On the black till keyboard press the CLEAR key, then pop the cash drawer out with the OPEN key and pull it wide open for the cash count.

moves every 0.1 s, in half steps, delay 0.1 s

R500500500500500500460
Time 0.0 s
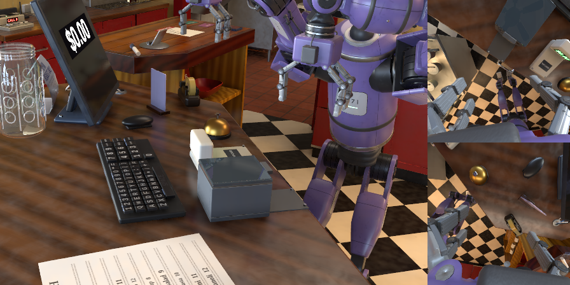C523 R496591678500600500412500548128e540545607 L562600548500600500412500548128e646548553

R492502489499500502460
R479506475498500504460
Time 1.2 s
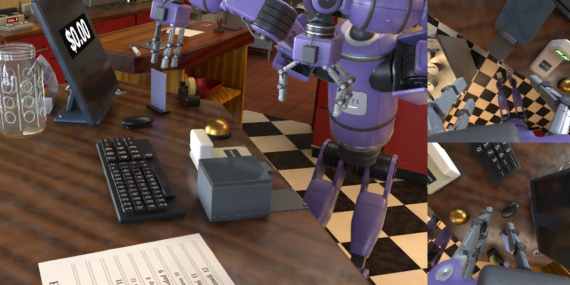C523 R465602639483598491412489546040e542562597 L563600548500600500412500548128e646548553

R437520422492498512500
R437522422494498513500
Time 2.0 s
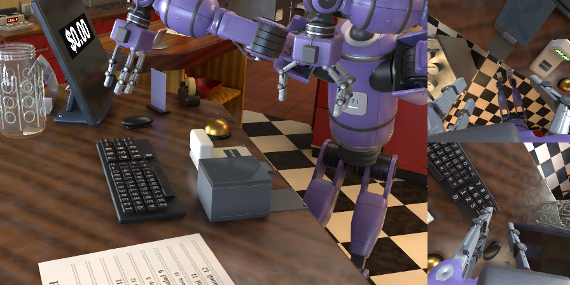C523 R439611606468593482413479545040e538572595 L562600548500600500412500548128e646548553

R448550436
R456558448498500504500
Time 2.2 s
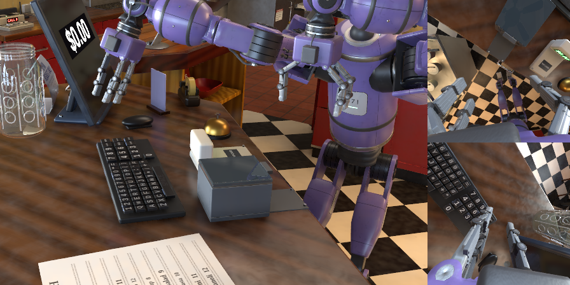C523 R431618597466592480414478545040e534578596 L563600548500600500412500548128e646548553

R467550462
R480536477
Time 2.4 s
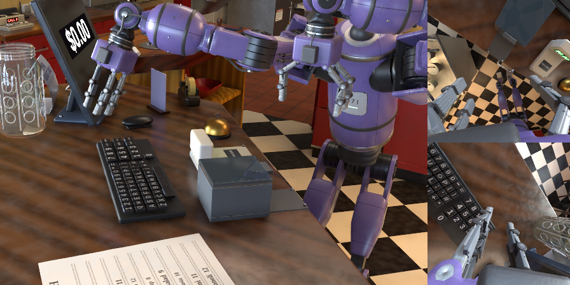C523 R427624592466592480414477545040e531582596 L562600548500600500412500548128e646548553

R488520488
R494512493
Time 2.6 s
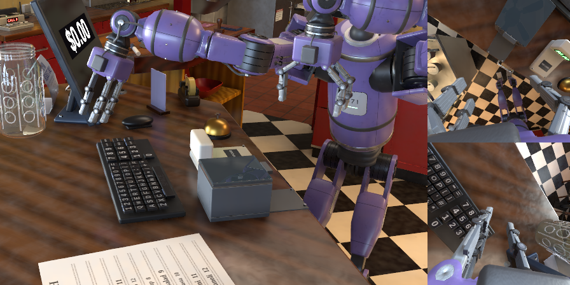C523 R426626591465592480414477545040e531583596 L562600548500600500412500548128e646548553

R497506496
R497504496
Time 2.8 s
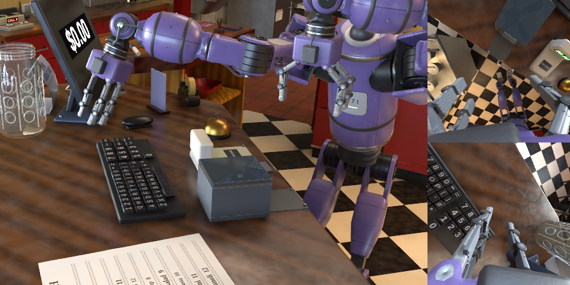C523 R426627590465591480414477545040e530584596 L563600548500600500412500548128e646548553

hold
hold
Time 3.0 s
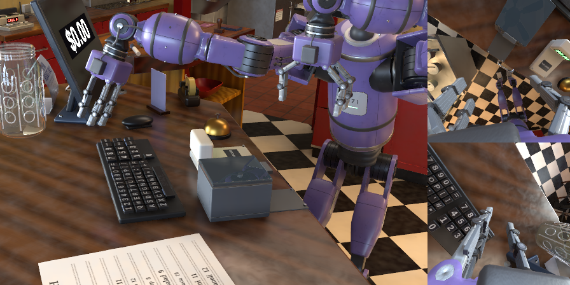C523 R425627590465591480414477545040e530584596 L562600548500600500412500548128e646548553

R501502503
R503514504
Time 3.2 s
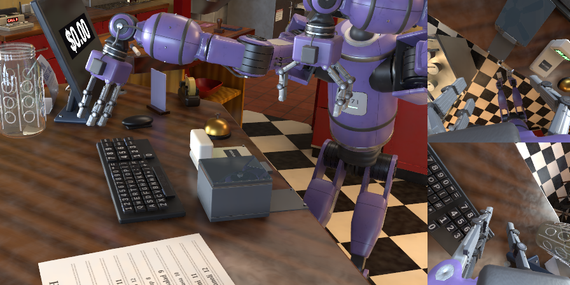C523 R425627590465591480414477545040e530584596 L562600548500600500412500548128e646548553

R503528504
R502538505
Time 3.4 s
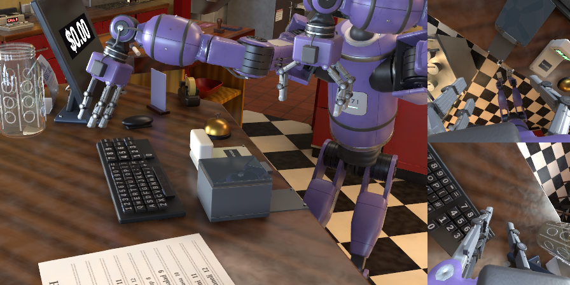C523 R426629590465591480414477545040e531585596 L563600548500600500412500548128e646548553

R504540506500498500500
R506536505
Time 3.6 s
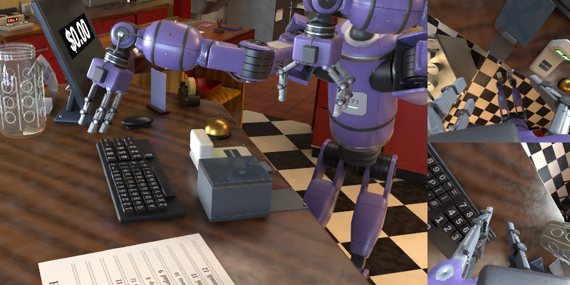C523 R426635591465591480414477545040e531588595 L562600548500600500412500548128e646548553

R505530504
R502524501
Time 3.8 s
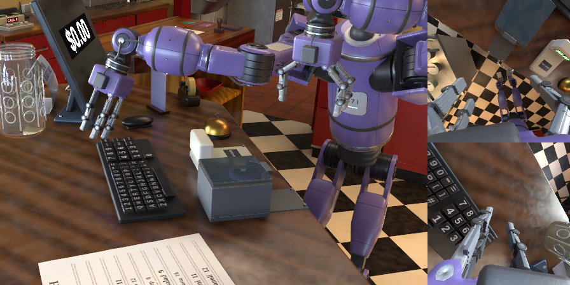C523 R427638592465591479413477544040e532590595 L562600548500600500412500548128e646548553

R499522502
R499522502
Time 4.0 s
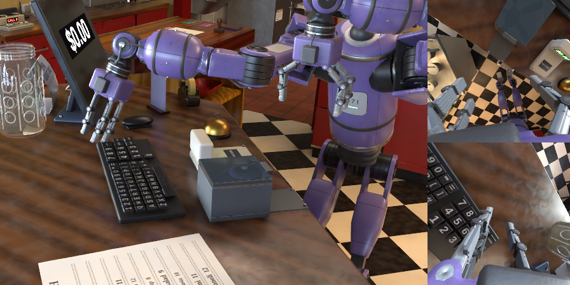C523 R427640592465591480413477544040e532591595 L563600548500600500412500548128e646548553

R500520500
R501512498
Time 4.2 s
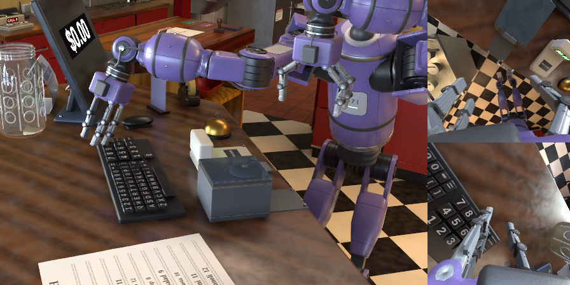C523 R427643592465591480413477544040e532592595 L563600548500600500412500548128e646548553

hold
R497492501
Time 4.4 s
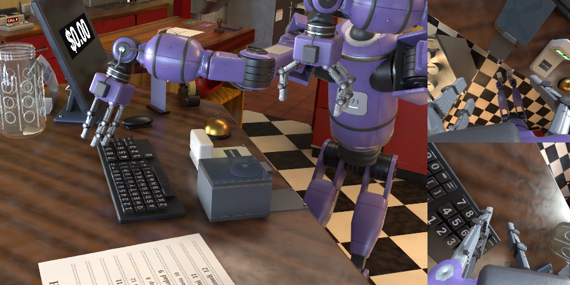C523 R427643592465591480413477544039e532592595 L563600548500600500412500548128e646548553

R496476503
R494474517
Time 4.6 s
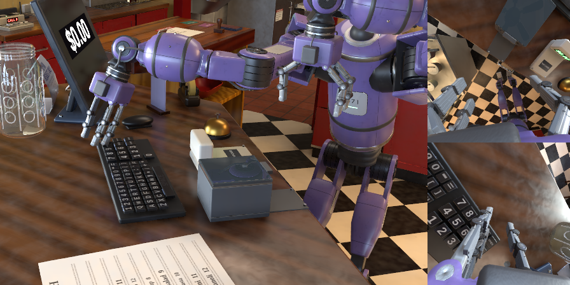C523 R427641592465592480413477544040e532592595 L562600548500600500412500548128e646548553

R492482531e490482506
R489498532
